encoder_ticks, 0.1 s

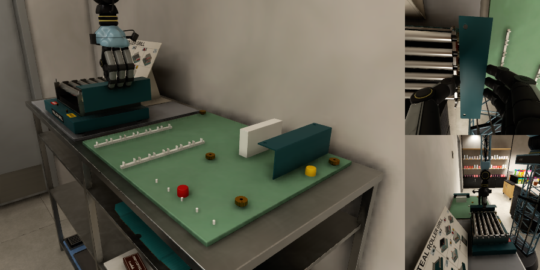R joints 7 61 0 121 19 -2 85, 540 -59 181, -1 0 -100, -36 -93 1, 51, tips 0 -38 176, 30 36 178, 0 36 178, -30 37 178. Torso joints 973. Base. Camera -227 -853 384, 81 47 -36, 50 -86 0
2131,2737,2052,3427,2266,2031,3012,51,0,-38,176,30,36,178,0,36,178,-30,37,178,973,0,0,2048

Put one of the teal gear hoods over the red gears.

2133,2745,2056,3424,2266,2025,3011,36,0,-28,174,30,30,177,0,30,177,-30,32,177,973,0,0,2048
